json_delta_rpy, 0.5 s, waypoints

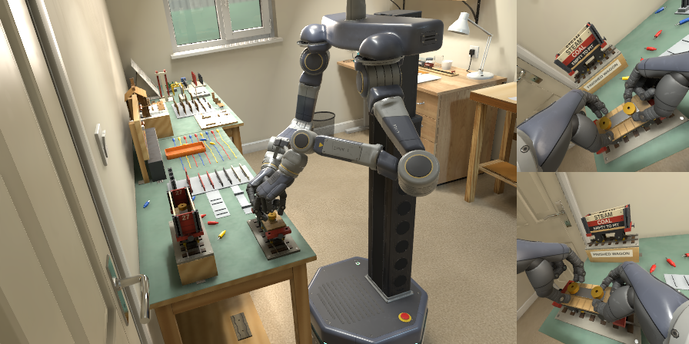R 427 143 82, 2 78 -63, 100 -1 2, 8, tips 19 30 123, 17 63 124, 6 43 70, -10 40 62, -21 40 56. L 426 209 99, 0 0 -100, -100 0 0, 34, tips 15 -23 124, 23 -72 125, 6 -72 125, -10 -40 66, -22 -39 60. Base. Camera 692 1175 719, -22 -87 -43, -95 29 -11

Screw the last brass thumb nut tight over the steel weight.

{"right": {"position": {"x": 0.0, "y": 0.0, "z": -12.0}, "rotation": {"roll": -1.5, "pitch": 1.3, "yaw": 0.2}, "grip": 0.15, "thumb": {"thumb_x": -4.0, "thumb_y": -4.0, "thumb_z": 1.0}, "index": {"index_x": -2.0, "index_y": 5.0, "index_z": 1.0}, "middle": {"middle_x": 0.0, "middle_y": 0.0, "middle_z": 0.3}, "ring": {"ring_x": 0.0, "ring_y": 0.0, "ring_z": -1.3}, "little": {"little_x": 0.4, "little_y": 0.2, "little_z": -0.5}}, "left": {"position": {"x": 0.7, "y": 0.8, "z": -0.5}, "rotation": {"roll": -0.5, "pitch": -0.5, "yaw": 0.5}, "grip": 0.25, "thumb": {"thumb_x": 0.0, "thumb_y": -5.9, "thumb_z": 0.0}, "index": {"index_x": 0.0, "index_y": 5.4, "index_z": 0.0}, "middle": {"middle_x": 0.0, "middle_y": 5.7, "middle_z": 0.0}, "ring": {"ring_x": -0.2, "ring_y": 0.3, "ring_z": -0.6}, "little": {"little_x": 0.7, "little_y": 0.0, "little_z": 0.1}}, "base": {"forward": 0.0, "left": -0.2, "turn_left": 0.0}}
